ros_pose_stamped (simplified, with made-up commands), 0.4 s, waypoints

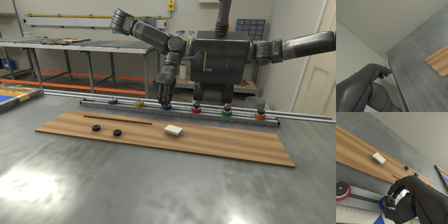R 472 -196 48, -1 -1 -100, 96 -28 0, 30, tips 15 24 124, 24 69 126, 6 69 125, -10 39 64, -22 39 58. L 504 383 332, 0 0 -100, -100 0 0, 96, tips 15 12 123, 21 -106 124, 4 -106 125, -13 -107 122, -28 -104 102. Base. Camera 1186 -51 337, -89 -17 -42, -20 98 2
right_pose: {position: {x: 0.4718, y: -0.1961, z: 0.0476}, orientation: {x: 0.800, y: 0.600, z: -0.004, w: 0.000}}
right_gripper: {position: 0.0300}
right_thumb: {thumb_x: 0.0151, thumb_y: 0.0241, thumb_z: 0.1245}
right_index: {index_x: 0.0237, index_y: 0.0692, index_z: 0.1255}
right_middle: {middle_x: 0.0059, middle_y: 0.0690, middle_z: 0.1250}
right_ring: {ring_x: -0.0101, ring_y: 0.0393, ring_z: 0.0642}
right_little: {little_x: -0.0216, little_y: 0.0387, little_z: 0.0579}
left_pose: {position: {x: 0.5036, y: 0.3827, z: 0.3325}, orientation: {x: 0.707, y: -0.707, z: 0.001, w: 0.002}}
left_gripper: {position: 0.0960}
left_thumb: {thumb_x: 0.0151, thumb_y: 0.0120, thumb_z: 0.1231}
left_index: {index_x: 0.0211, index_y: -0.1057, index_z: 0.1242}
left_middle: {middle_x: 0.0040, middle_y: -0.1062, middle_z: 0.1253}
left_ring: {ring_x: -0.0125, ring_y: -0.1069, ring_z: 0.1215}
left_little: {little_x: -0.0281, little_y: -0.1044, little_z: 0.1022}
base: {forward: 0.0000, left: 0.0000, turn_left: 0.000}

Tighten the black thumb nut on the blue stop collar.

right_pose: {position: {x: 0.4724, y: -0.1981, z: 0.0476}, orientation: {x: 0.523, y: 0.852, z: 0.001, w: 0.000}}
right_gripper: {position: 0.0301}
right_thumb: {thumb_x: 0.0148, thumb_y: 0.0243, thumb_z: 0.1245}
right_index: {index_x: 0.0237, index_y: 0.0688, index_z: 0.1255}
right_middle: {middle_x: 0.0059, middle_y: 0.0695, middle_z: 0.1250}
right_ring: {ring_x: -0.0101, ring_y: 0.0399, ring_z: 0.0656}
right_little: {little_x: -0.0211, little_y: 0.0390, little_z: 0.0591}
left_pose: {position: {x: 0.5037, y: 0.3821, z: 0.3330}, orientation: {x: 0.707, y: -0.707, z: 0.001, w: 0.002}}
base: {forward: 0.0000, left: 0.0001, turn_left: 0.000}
